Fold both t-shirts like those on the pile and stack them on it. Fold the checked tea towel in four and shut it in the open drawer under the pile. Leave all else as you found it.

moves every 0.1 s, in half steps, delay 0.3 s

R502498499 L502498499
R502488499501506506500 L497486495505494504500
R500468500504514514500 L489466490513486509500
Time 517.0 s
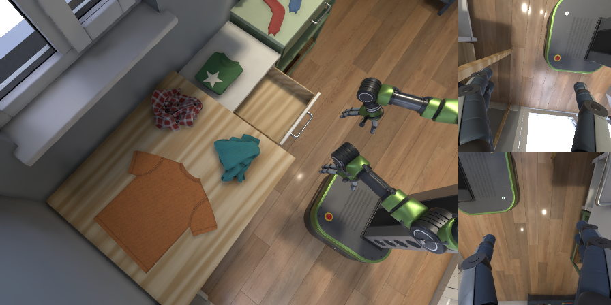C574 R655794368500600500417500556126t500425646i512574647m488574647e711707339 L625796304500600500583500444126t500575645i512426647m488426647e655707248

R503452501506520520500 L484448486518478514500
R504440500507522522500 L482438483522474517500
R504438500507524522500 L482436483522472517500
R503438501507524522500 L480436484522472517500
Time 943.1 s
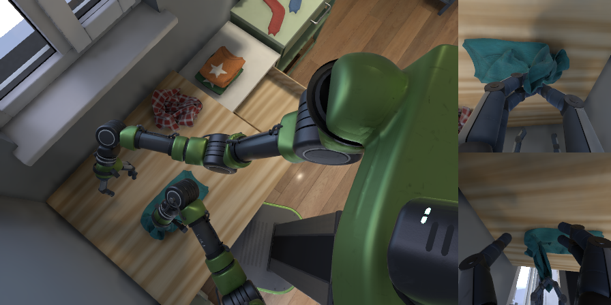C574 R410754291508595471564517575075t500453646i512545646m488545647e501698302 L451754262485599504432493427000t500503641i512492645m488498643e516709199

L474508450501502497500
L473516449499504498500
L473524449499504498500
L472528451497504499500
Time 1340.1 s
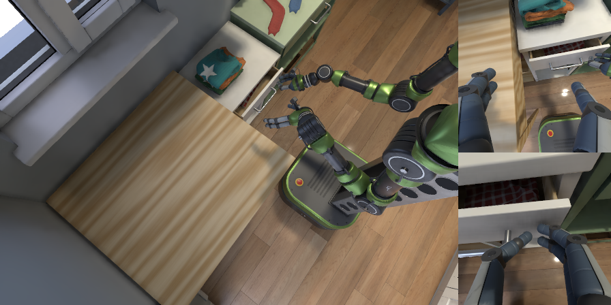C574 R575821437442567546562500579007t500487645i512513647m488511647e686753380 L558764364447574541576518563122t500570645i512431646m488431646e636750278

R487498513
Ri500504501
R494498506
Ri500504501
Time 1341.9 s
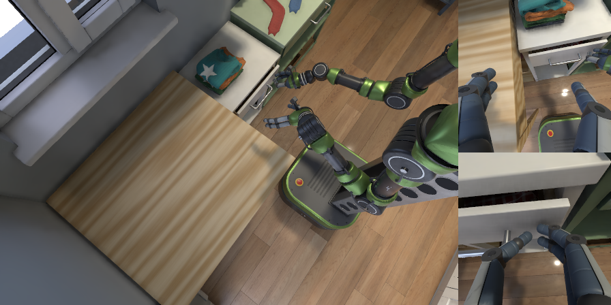C574 R571821440440565547562500579007t500487645i512512647m488511647e682753383 L558764364447574541576518563122t500570645i512431646m488431646e636750278

R494498506504500502500
R494498506502500503500
R493498504502500503500
R494498506502500503500
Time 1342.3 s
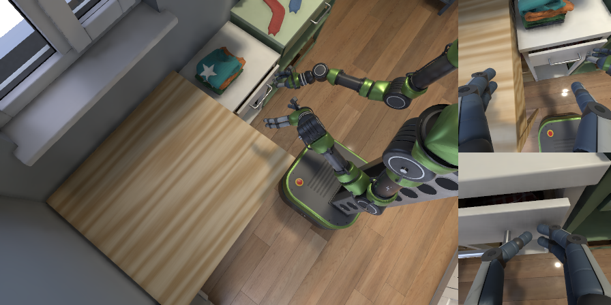C574 R571822441439563548562500579007t500487645i512512647m488511647e681753383 L558764364447574541576518563122t500570645i512431646m488431646e636750278

R493498504502500503500
R494498506502500503500
R494498506502500503500
R494498506504500502500
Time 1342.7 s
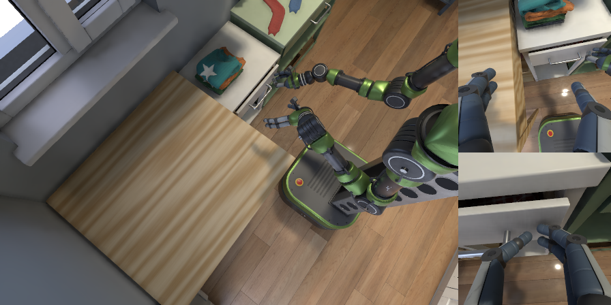C574 R570822441438562549562500579007t500487645i512512647m488511647e681753384 L558764364447574541576518563122t500570645i512431646m488431646e636750278

R494498506504500502500
R493498504502500503500
R493498504502500503500
R496498505502500503500
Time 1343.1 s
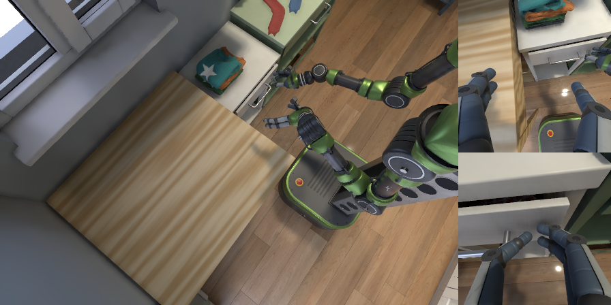C574 R569822442437560550562500579007t500487645i512512647m488511647e680753384 L558764364447574541576518563122t500570645i512431646m488431646e636750278

R498500504502500503500
R497500502502500503500i500499500
R497498502i500498499
R497498502504500502500
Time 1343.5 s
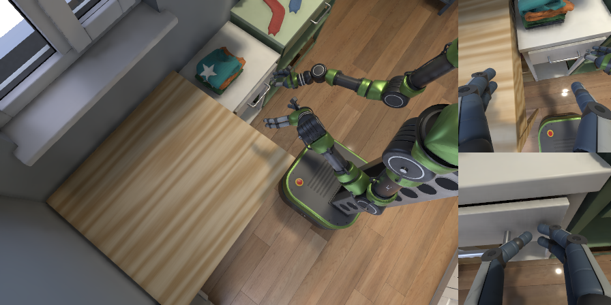C574 R568822443436558551562500579008t500487645i512514647m488511647e679753385 L558764364447574541576518563122t500570645i512431646m488431646e636750278

R497498502i500498499
R497500502502500503500
hold
hold
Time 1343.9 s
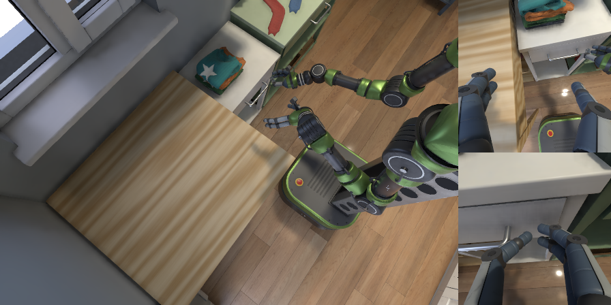C574 R567822443435557551562500579008t500487645i512513647m488511647e679753385 L558764364447574541576518563122t500570645i512431646m488431646e636750278

hold
hold
hold
hold
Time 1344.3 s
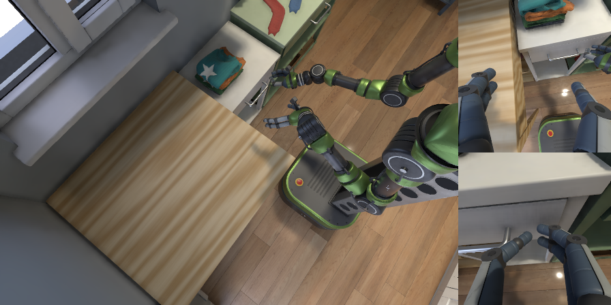C574 R567822444435555552562500579007t500487645i512512647m488511647e678753385 L558764364447574541576518563122t500570645i512431646m488431646e636750278

R501498502
hold
hold
R502498499
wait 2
R500498500501500502500
R498498501
R497500502
R497500502501500502500
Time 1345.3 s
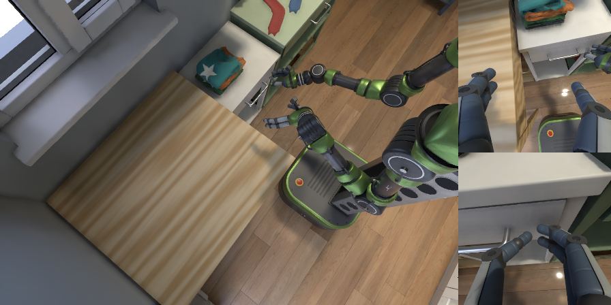C574 R567822444435555552562500579007t500487645i512512647m488511647e678753385 L558764364447574541576518563122t500570645i512431646m488431646e636750278

R497500502
R497498502
R498498504
R498498504
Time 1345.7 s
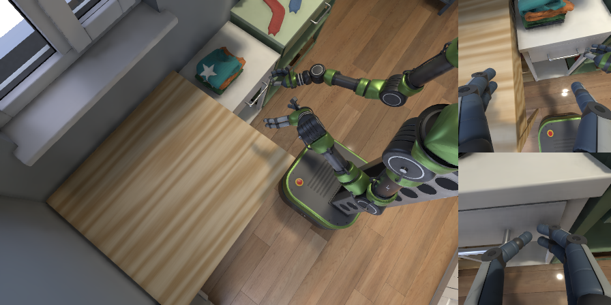C574 R566822444434554552562500579007t500487645i512512647m488511647e678753386 L558764364447574541576518563122t500570645i512431646m488431646e636750278

R495498503
R495498503
R495498503
R493498504501500502500
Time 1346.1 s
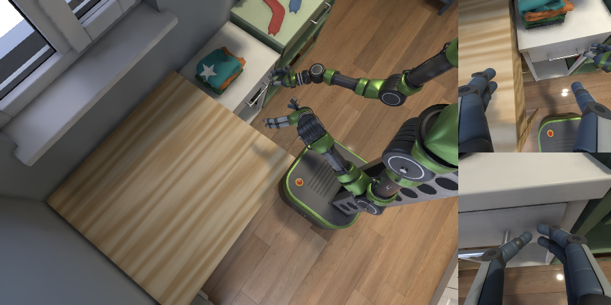C574 R566822445434554552562500579007t500487645i512512647m488511647e677752386 L558764364447574541576518563122t500570645i512431646m488431646e636750278

R492498505
R490498506
R488496507i500501501
R500500500500500500500
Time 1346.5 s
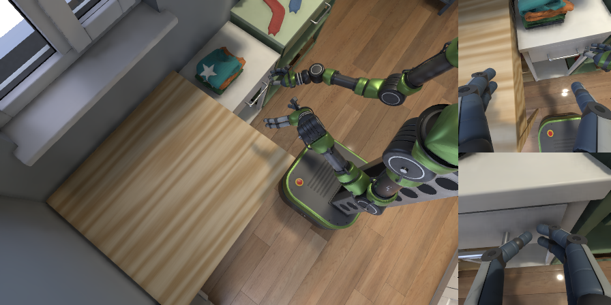C574 R565822446434554552562500578007t500487645i512512646m488511647e676752387 L559764364447574541576519563122t500570645i512431646m488431646e636750278

R499498498i500501502
R499498498i500502502
hold
hold
hold
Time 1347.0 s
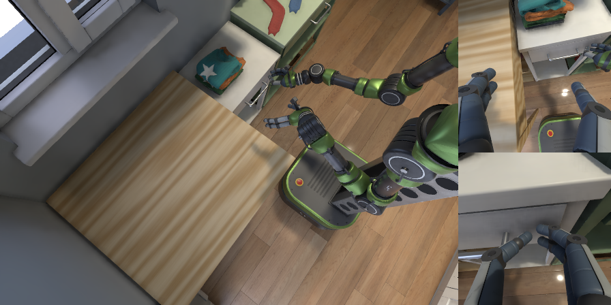C574 R565822446434554553563500578007t500487645i512511646m488511647e676752387 L558764364447574541576519563122t500570645i512431646m488431646e636750278

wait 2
R497496502
R495496503
R493496504i500502502
R492496505
R490496506
R488496507
hold
R486496508
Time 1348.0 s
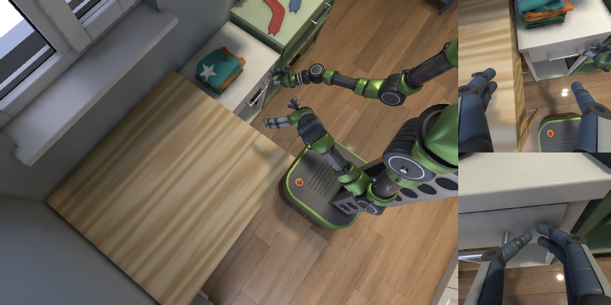C574 R565822445434554553563500578007t500487645i512511646m488511647e676752387 L559764364447574541576519563122t500570645i512431646m488431646e636750278

R485496510i500503502
R483496511
R481496512503498501500
R482496513i500504502
R480496513
R478496514i500504503
R478494514i500505504
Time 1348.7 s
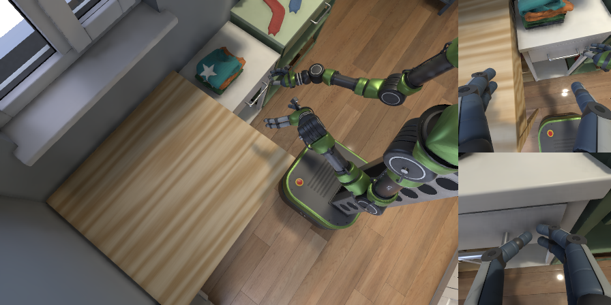C574 R565822446435554553563500578007t500487645i512511646m488511647e676752387 L559764364447574541576519563122t500570645i512431646m488431646e636750278

R476494515
R475494516i500505505
hold
R474494519
R498502501500500500500i500506506
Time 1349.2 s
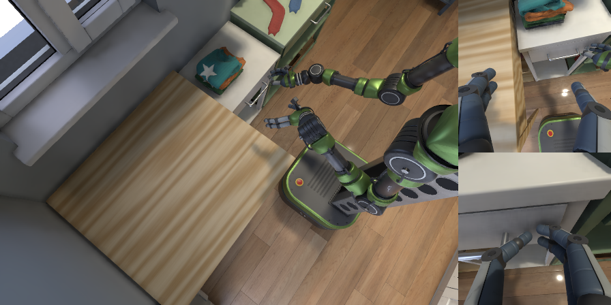C574 R565822446435554553563499578007t500487645i512511645m488511647e676752387 L559764364447574541576519563122t500570645i512431646m488431646e636750278

hold
Ri500507506
Ri500507504
Ri500507503
hold
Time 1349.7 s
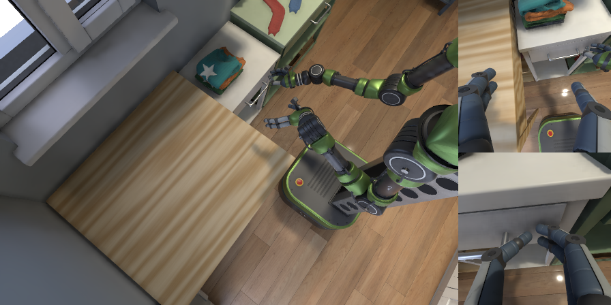C574 R565822445435553554563499577006t500487645i512511647m488511647e676752387 L559764364447574541576519563122t500570645i512431646m488431646e636750278

R495498503i500508502
R503496498499498498500
R512492490
R524490482i500506501
R533488474497498499500i500499498
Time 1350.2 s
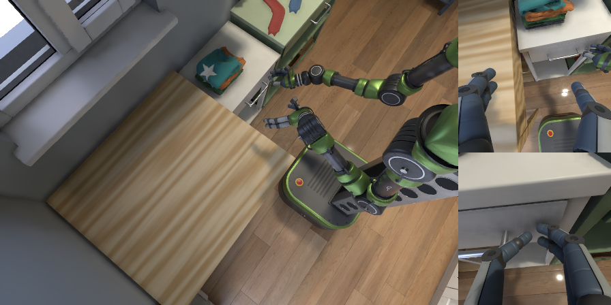C574 R566823445435554553563499578007t500487645i512512648m488511647e676752387 L558764364447574541576518563122t500570645i512431646m488431646e636750278

R537486472496498498500i500495497
R539482471t500493500i500501497m500507500
R537476472t500484501i500511499m500516500
R537470469499498498500t500477500i500521499m500523500
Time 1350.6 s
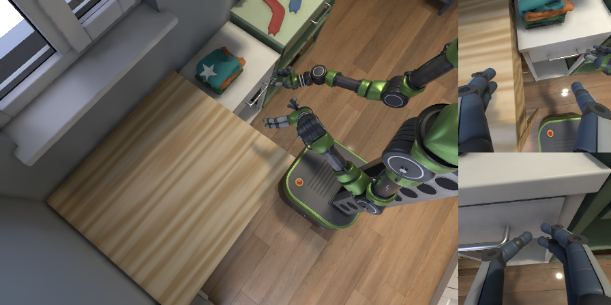C574 R569822443435555552562500578010t500487645i512518649m488511647e680753384 L558764364447574541576518563122t500570645i512431646m488431646e636750278

R537462469t500473500i500526500m500526500
R539454471499500498500t500472500i500529500m500529500
R539444471499500498500t500472500i500529500m500530500
R537436472499500498500t500474500i500524500m500525500
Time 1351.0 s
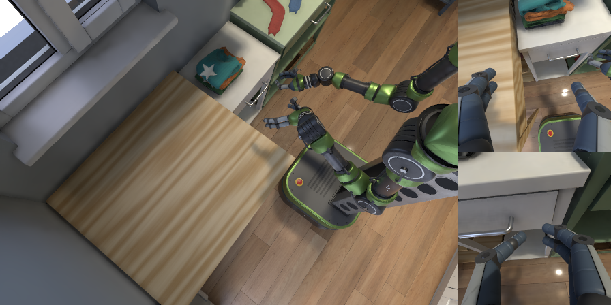C574 R575818438435556551562500579032t500474646i512524647m488524647e688753379 L558764364447574541576518563122t500570645i512431646m488431646e636750278

R533432474499500498500t500481499i500519499m500519499
R530430476499500498500m500511499
R527430479497500499500
R523430481497500499500
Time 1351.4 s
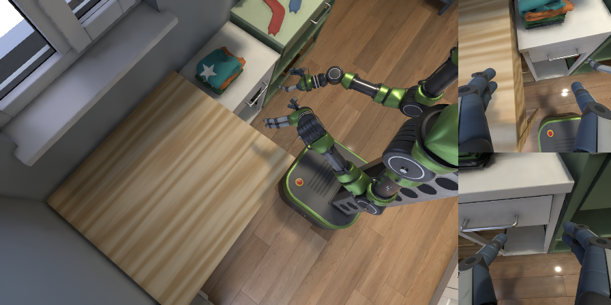C574 R581810433436558550561500579091t500445646i512553648m488553648e697752373 L558764364447574541576518563122t500570645i512431646m488431646e636750278

R521430485499500498500
R518432487499500498500
R516432488499500498500
R514434489499500498500
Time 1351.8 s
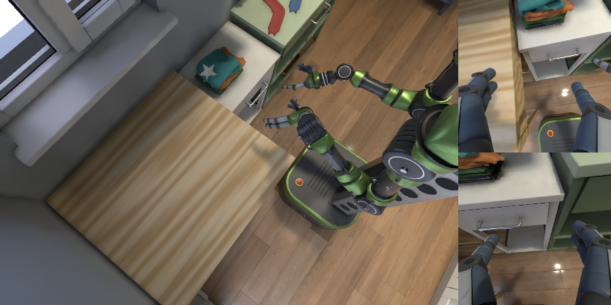C574 R587797429436559549561500579119t500431645i512568647m488568647e704750368 L558764364447574541576518563122t500570645i512431646m488431646e636750278

R512436490499500498500
R512438493499500498500
R508440495
R507444496499500498500
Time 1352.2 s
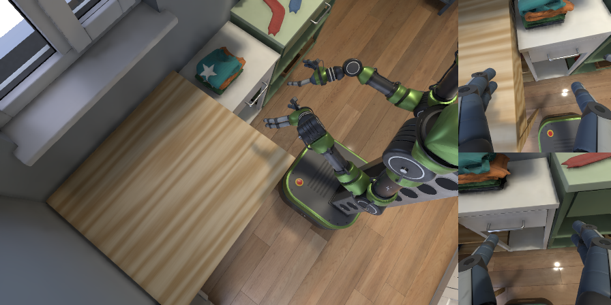C574 R589785426437560549561500579120t500431645i512568647m488568647e708749366 L558764364447574541576518563122t500570645i512431646m488431646e636750278

R504448495
R502454496
R503460498
R502470499
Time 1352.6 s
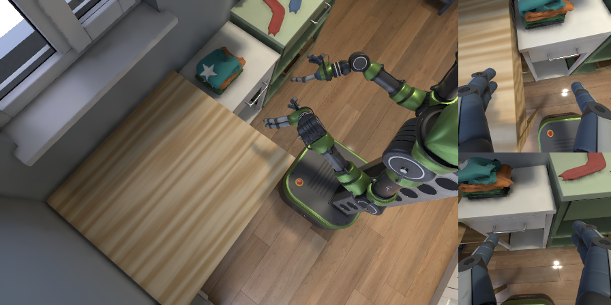C574 R591776425437561549561500579120t500431645i512568647m488568647e709749365 L558764364447574541576518563122t500570645i512431646m488431646e636750278

hold
R500492500
hold
R502498499
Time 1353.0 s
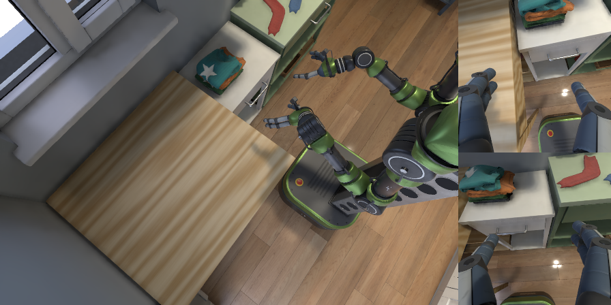C574 R592767425438562548561500579120t500431645i512568647m488568647e708749366 L558764364447574541576518563122t500570645i512431646m488431646e636750278

hold
hold
hold
hold
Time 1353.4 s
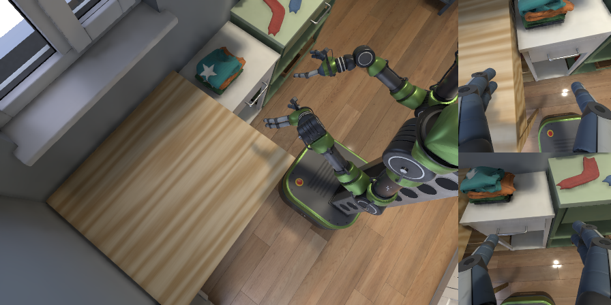C574 R591767425438562548561500579120t500431645i512568647m488568647e708749366 L558764364447574541576518563122t500570645i512431646m488431646e636750278

hold
hold
hold
hold
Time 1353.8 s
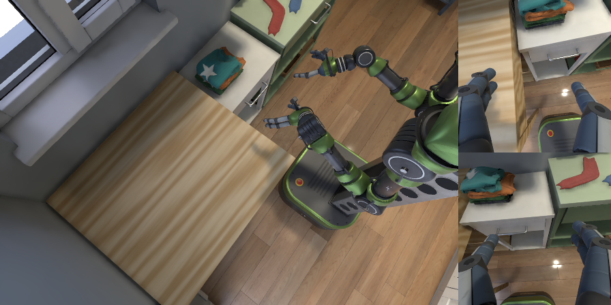C574 R592767425438562548561500579120t500431645i512568647m488568647e708749366 L558764364447574541576518563122t500570645i512431646m488431646e636750278

hold
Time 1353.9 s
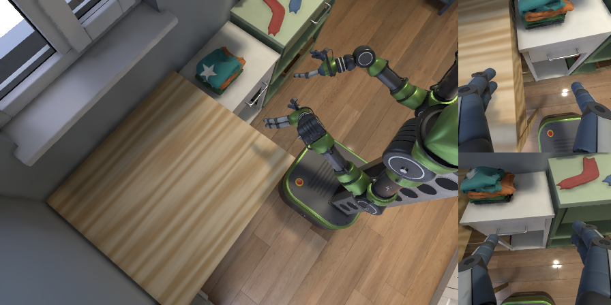C574 R592767425438562548561500579120t500431645i512568647m488568647e708749366 L558764364447574541576518563122t500570645i512431646m488431646e636750278

hold
hold
hold
hold
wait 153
done
